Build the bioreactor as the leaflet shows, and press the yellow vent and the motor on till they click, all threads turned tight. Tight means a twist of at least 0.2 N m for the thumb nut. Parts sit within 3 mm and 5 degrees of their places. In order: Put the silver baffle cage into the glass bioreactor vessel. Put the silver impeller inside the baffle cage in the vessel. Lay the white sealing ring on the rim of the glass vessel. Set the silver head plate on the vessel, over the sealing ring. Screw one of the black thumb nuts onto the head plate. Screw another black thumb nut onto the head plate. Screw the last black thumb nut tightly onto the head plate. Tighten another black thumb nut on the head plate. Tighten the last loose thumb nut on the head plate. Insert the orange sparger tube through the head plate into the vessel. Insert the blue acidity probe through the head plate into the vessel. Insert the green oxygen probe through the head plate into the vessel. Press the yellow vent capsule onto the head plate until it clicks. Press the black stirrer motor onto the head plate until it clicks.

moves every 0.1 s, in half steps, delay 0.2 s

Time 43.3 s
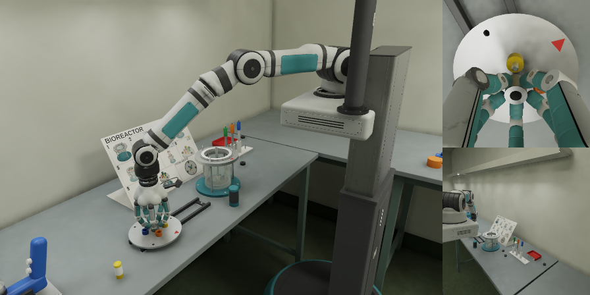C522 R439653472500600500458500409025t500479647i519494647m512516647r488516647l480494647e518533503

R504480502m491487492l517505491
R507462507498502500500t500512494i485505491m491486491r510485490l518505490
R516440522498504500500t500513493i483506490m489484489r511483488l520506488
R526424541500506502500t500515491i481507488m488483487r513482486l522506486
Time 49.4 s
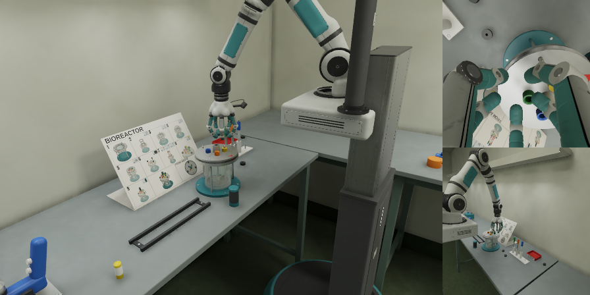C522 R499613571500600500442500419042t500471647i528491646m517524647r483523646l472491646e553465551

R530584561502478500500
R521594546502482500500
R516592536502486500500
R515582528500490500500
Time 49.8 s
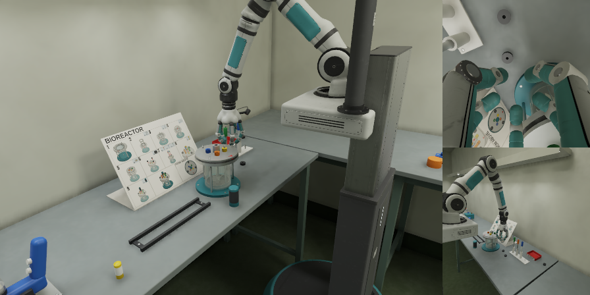C522 R506629587500600500459500409043t500470647i529491647m517524647r483524646l472491646e548473564

R514568522500492500500
R510554519502494500500
R509540515502496500500
R505520507500498502500
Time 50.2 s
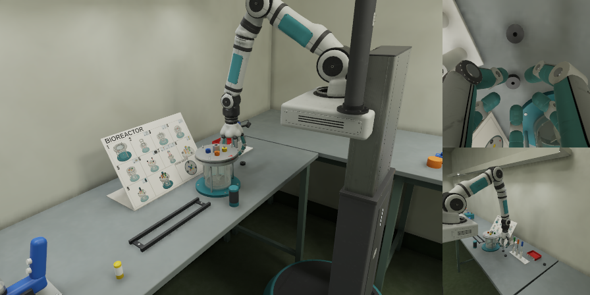C522 R508646593500600500466500406043t500470647i529491647m517524647r483524646l472491646e540487573

R504504502
hold
hold
R491510493500496500500t500502500i498501500m499499500r500499500l501500500
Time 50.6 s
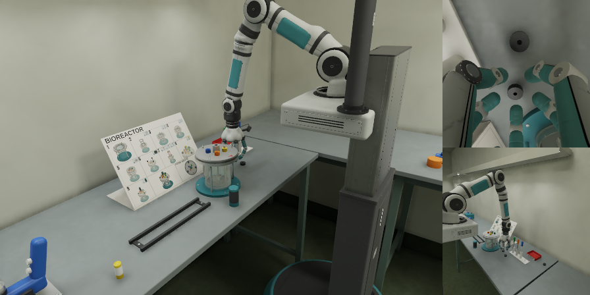C522 R509650594500600500468500405043t500470647i529491647m517524647r483524646l472491646e538491576

R479520486500494500500t500502499i497501499m498497499r502498499l503501499
R476526481500492500500t500507497i490503496m493491496r506492496l510503496
R478526484500492500500t500501500i499500500m499499500r501500500l501500500
R483524488t500505498i493502497m496494497r504495497l506502497
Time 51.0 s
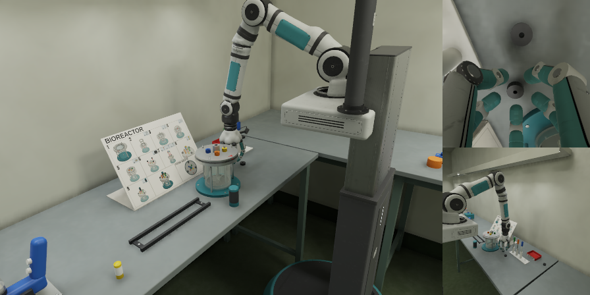C522 R506653593500600500470500404039t500472646i527491646m516522646r484522646l473491646e536494576

R491522493502498500500t500497502i504499502m503504502r497503502l496499502
R498520496
R500516498
R500508500
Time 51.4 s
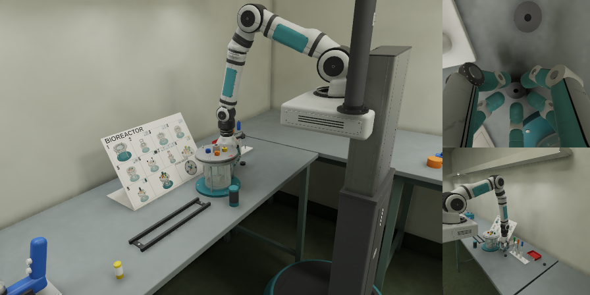C522 R502659590501600501474501404033t500474646i523492645m514519645r486520645l477492645e531499574

hold
hold
R504498500
Rt500502500i499500500m499499500r501500500l501500500
Rt500505500i496501500m497496500r502497500l504501500
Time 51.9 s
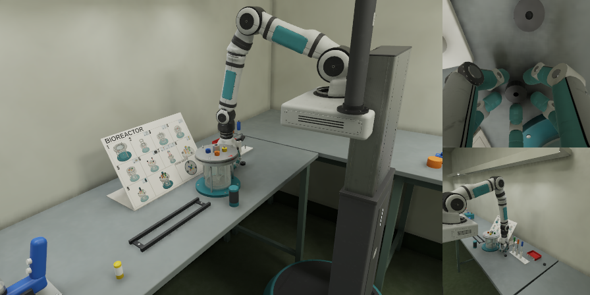C522 R502661590500600501474501404039t500472647i526491646m516522647r484522646l474491646e530501574

Rt500505500
Rt500505500i496502500m497496500r502497500l504501500
Rt500505500i496502500m497496500r502497500l504502500
Rt500505500i496502500m497496500r502497500l504502500
Rt500505500i495501500m497495500r503497500l504502500
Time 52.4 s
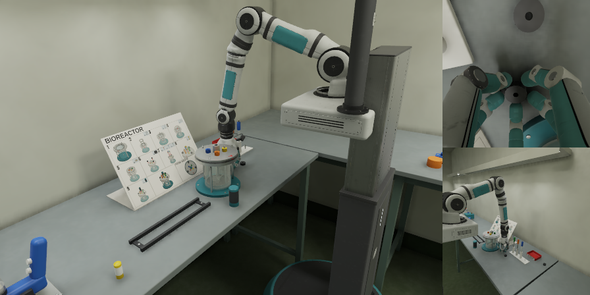C522 R502661590500600501474501404028t500479647i522493647m513518647r486519646l478493646e530501574

Rt500501499i495501500m500499499r503497500l504501500
Rt500500499i495501500r500501500l500499500
Rt500503499i498501499m498497498r501499499l502500499
Rt500508497i493502496m494492496r504494497l507502496
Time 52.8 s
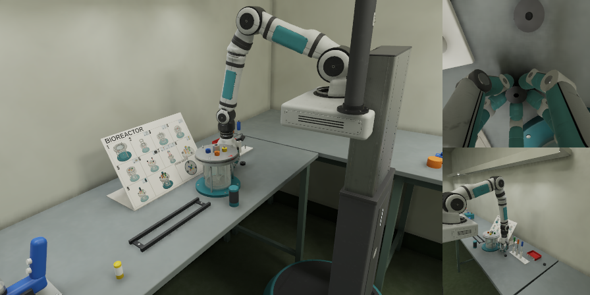C522 R502661590500600501474501404025t500480647i518494647m512517647r488517647l480494647e530501574

Rt500511495i489504493m491488493r508489493l513504493
R502496500t500509496i490503494m492490494r507490494l512504494
R502482500i491503495r507491495
R502464500
R502440500r507491495
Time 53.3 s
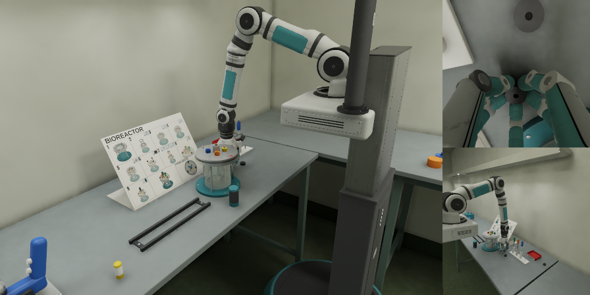C522 R502660590500600501474501404022t500483647i516495646m511515646r488516646l481494646e531500574

R502418500
R502400500i490503494m491490494r508490494l512503494
R502392498498496500500t500510495i489503494m491489494l513504493
R499390488498488500500t500511494i488504493m490488492r509488492l515504492
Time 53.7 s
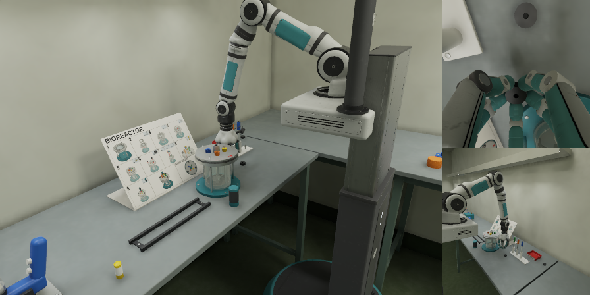C522 R502649590500600501474501404022t500483647i516495646m511515646r488516646l481495646e535491572

R493394473498476500500i487504493m489487492r510487492l516504492
R485408448500458500500
R479424428500440500500
R477440411500428498500
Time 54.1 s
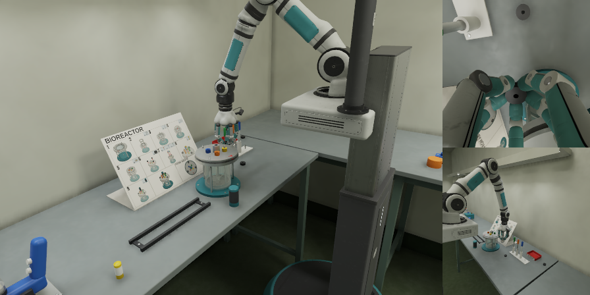C522 R501625587500600500483500401022t500483647i516495646m511515647r488516646l481495646e547474564

R474454405498420498500
R472466401498416500500
R470476398498414500500
R472486399498416500500
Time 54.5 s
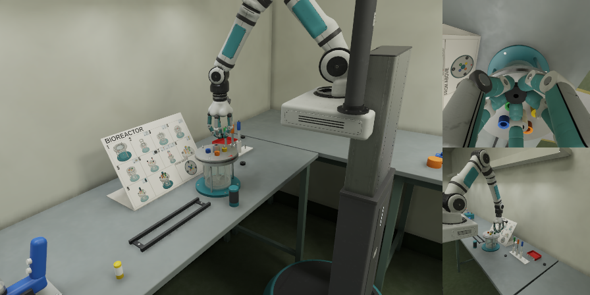C522 R496612569500600501534500406021t500483647i516495646m511515647r488516646l481494646e552466551

R472496403498420500500
R477506415498430500500
R481512430498440502500
R487510448498456502500
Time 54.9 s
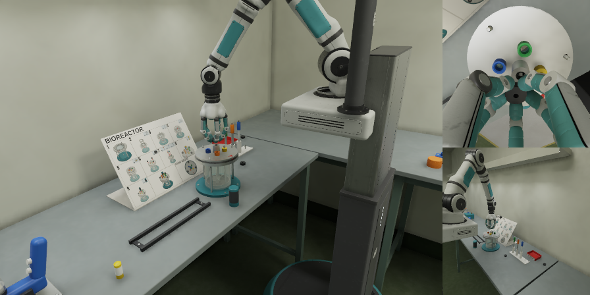C522 R489609547501600500583500444021t500483647i516495646m511515647r488516646l481494646e551465541

R492506463498470500500
R498502482498484500500
R501500494500494502500
hold
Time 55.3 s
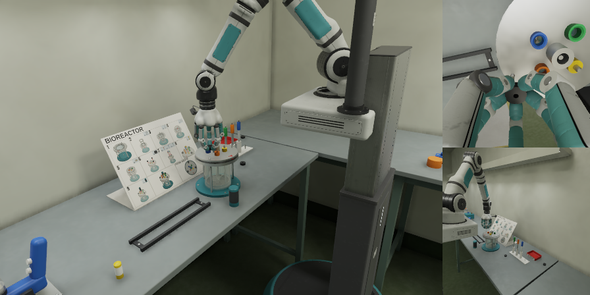C522 R485611534501600500598499478021t500483647i516495646m511515647r488516646l481494646e547468535

hold
Rm488488491r510487491l515505491
R502502504
R501508506
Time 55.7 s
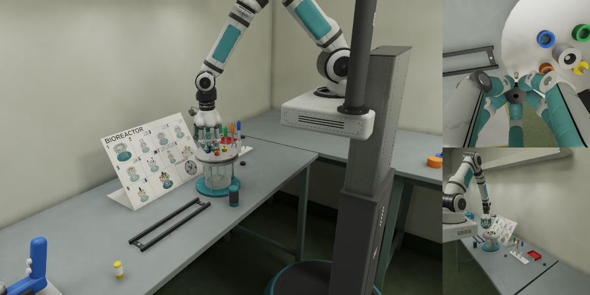C522 R485612534500600500598500479021t500483647i516495646m511515647r488516646l481494646e547468535

R502510504
R502508500
R502508500
R502508500
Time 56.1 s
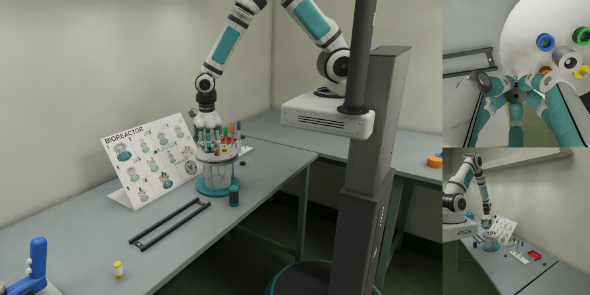C522 R484614535500600500598500479021t500483647i516495646m511515647r488516646l481495646e545469535

R502508500
R504510500
R504510500
R504508500
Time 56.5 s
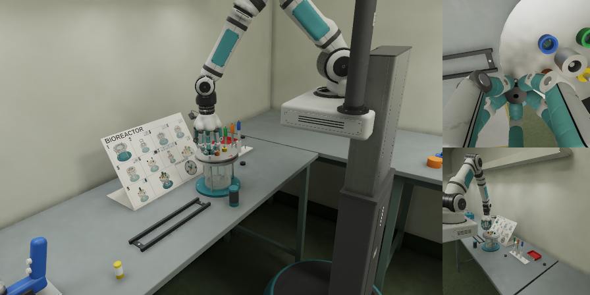C522 R484616535500600500598500479021t500483647i516495646m511515647r488516646l481495646e544470535

R502508500
R502508500
R502508500
R504508500
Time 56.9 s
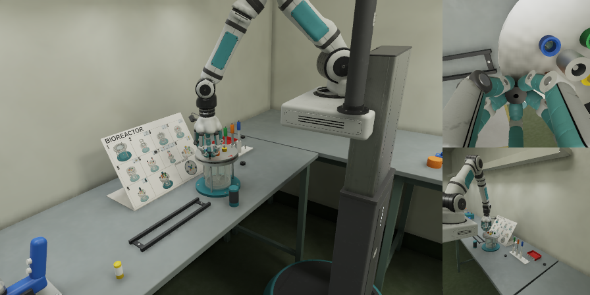C522 R484618534500600500598500479021t500483647i516495646m511515647r488516646l481495646e543471535

R504506500
hold
hold
R504500500500544500500t499511494r512487490l516505491
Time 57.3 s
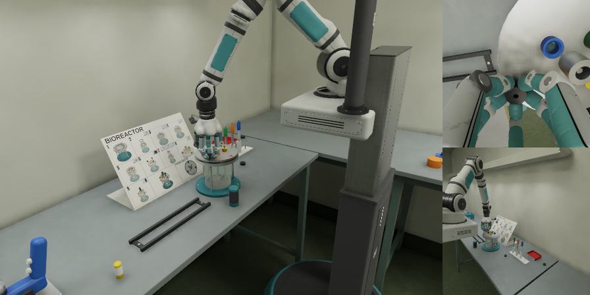C522 R484620534500600500598500479021t500483647i516495646m511515647r488516646l481495646e542472535

R504500502500588500500t499512494i487504492m487487490r512486490l517505491
R506500503500606502500t499512494
R506500501500608502500t499511494l517504491
R506500501500608500500t499511494
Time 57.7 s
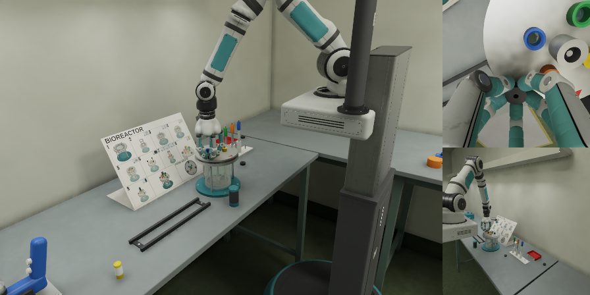C522 R485620534500600500581500441021t500483647i516495646m511515647r488516646l481495646e541472535

R506500501500606500500
R504500500500606500500
R504500500500606500500
R504500498500606500500
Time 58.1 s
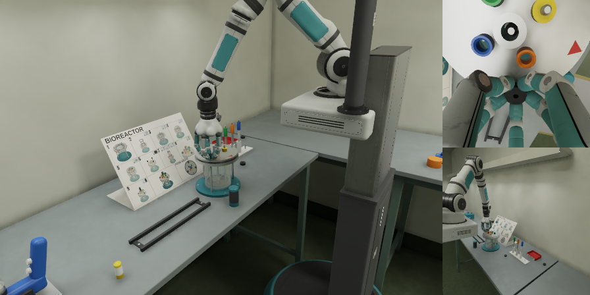C522 R485620534499600500514500401021t500483647i516495646m511515647r488516646l481495646e542472535

R504500498500606500500
R504500498500606500500
R504500498500606500500
R504500498500606500500
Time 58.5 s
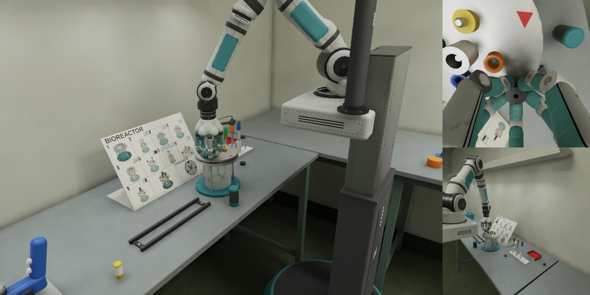C522 R485620534500600500440500420021t500483647i516495646m511515647r488516646l481495646e542472535

R504500498500608500500
R504500498500608500500
R504500498500606500500
R502500500500606500500
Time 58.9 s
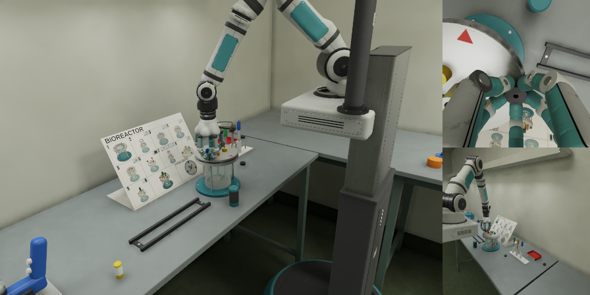C522 R485620534500600501401500488021t500483647i516495646m511515647r488516646l481495646e542472534

R502500500500606500500
R502500500500606500500
R502500500500606500500t499511494i488504493l518504490
R502500500500606500500
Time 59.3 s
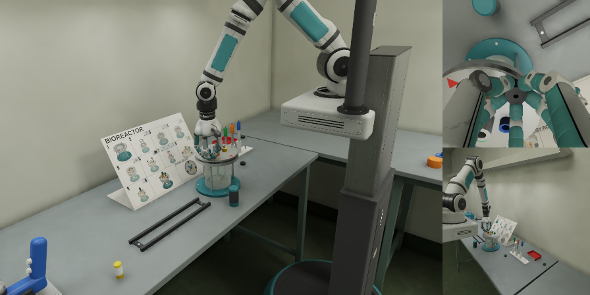C522 R485620533500600501428500569021t500483647i516495646m511515647r488516646l481495646e541473534

R502500500500606502500
R502500500500608502500
R502500502498608500500
R502500502498606500500
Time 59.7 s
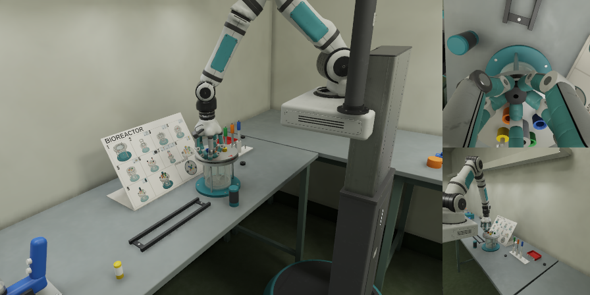C522 R484620534500600501489500599021t500483646i516495646m511515647r488516646l481495646e541473534

R502500502500606500500t499511494m487488490
R502500502500606500500t499511494
R504500502500606500500t499511494
R504500502500606500500t499511494r512486489
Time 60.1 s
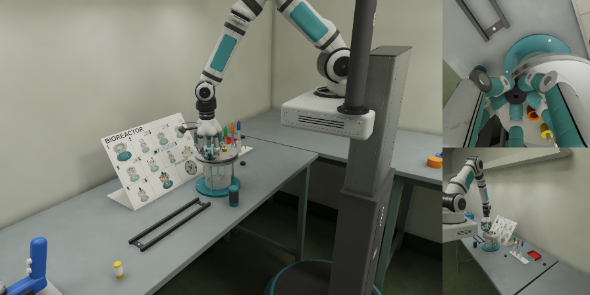C522 R484620534501600500564500577021t500483646i516495646m511515647r488516646l481494646e541473535

R504500500500580500500t499511495i488504494m487488491
R502500500500536500500t499511495
Rt499511494
Rt499512494
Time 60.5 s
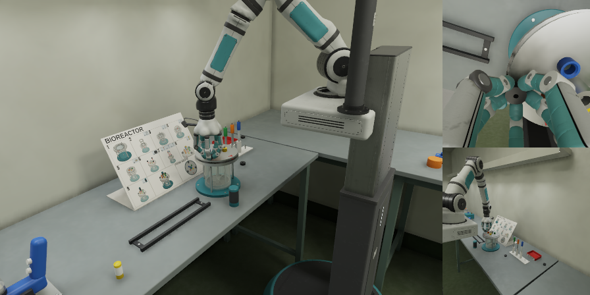C522 R484620534500600499597500523021t500483647i516495646m511515647r488516646l482494646e541473535

Rt499511494m488488491r511486490
R504498500t499505497i494502497m494494496r505493496l508502496
R504498500502500502500t500499500i500499500m500499500r500499500l500500501
R504496498m500501500r500501500l499500500
R506492499i501500500m500501500r500501500
R504494498500472500500t500500499m500501499l499500499
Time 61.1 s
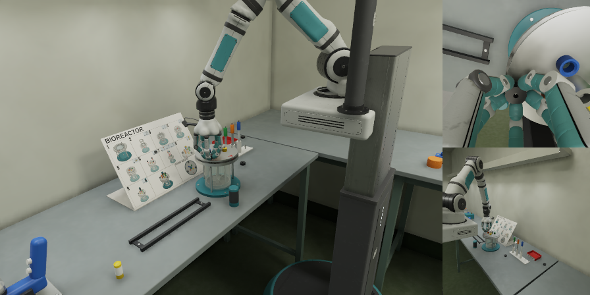C522 R484620534500600500598500522023t500482647i517494646m511515647r487516646l481494647e541473535

R504494498500428500500t500499499i501500499m500501499r499501499
R504496500500402500500t500495499i504499499m503504499r497504500l495498500
R504496500500396500500t500494500i505498499l496498500
R502498500500394500500t500496500i504498500l498499500
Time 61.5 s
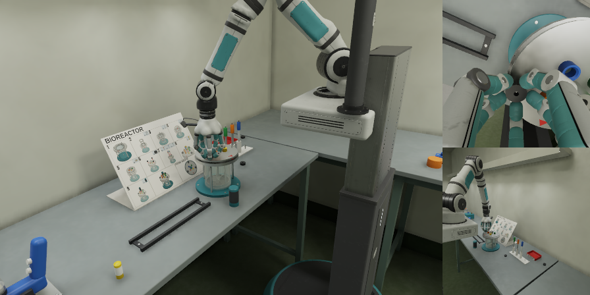C522 R485619534500600500589500545026t500480647i520494647m512517647r487517646l480494646e542472535

R502498500500394500500t500499500
R502498500500394500500r501499500
R504498500500394500500
R504498500498394500500m500499500
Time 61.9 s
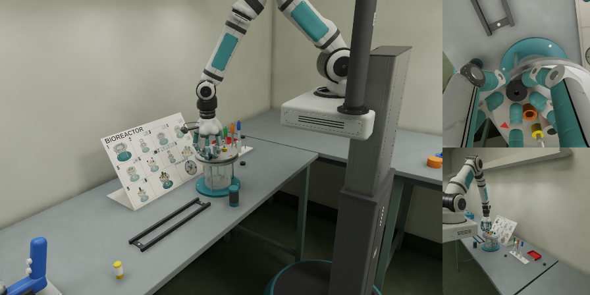C522 R485619534500600500531500595035t500475646i524492646m515520646r484521646l476492646e542472535

R502498502498394500500
R502498502500394500500
R504498500500394502500
R504498498500394500500
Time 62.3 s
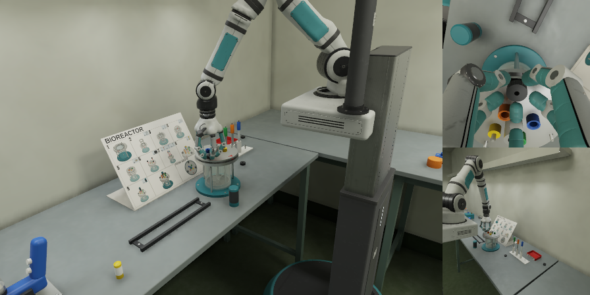C522 R485619534500600499454501589034t500475646i524492646m515520646r485520646l477493646e542472535

R502498500500394500500
R502498500500394500500
R502498500500394500500
R502498500500394500500
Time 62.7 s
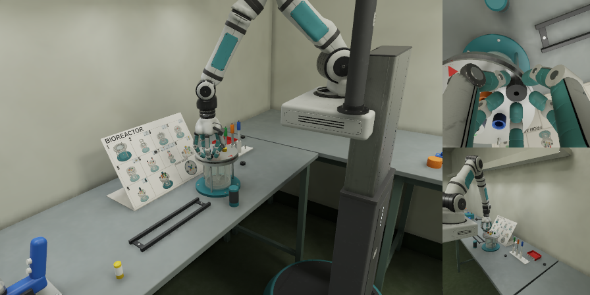C522 R485619534500600500404501529034t500475646i524492646m515520646r486520646l477493646e542472535

R504498500500394500500
R504498500500394500500
R504498500500394500500
R502498500500394502500
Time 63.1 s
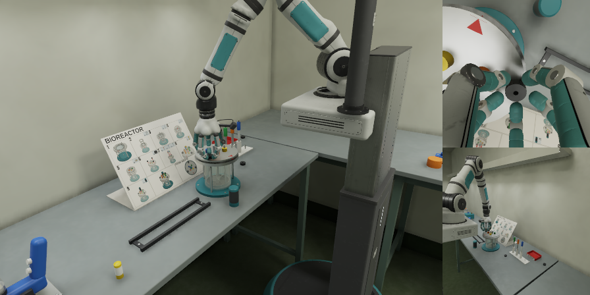C522 R485619534501600500412501452034t500475646i524492646m515520646r486520646l477493646e542472535

R502498500500394502500
R502498500500394500500
R504498500500394500500
R504498500500394500500
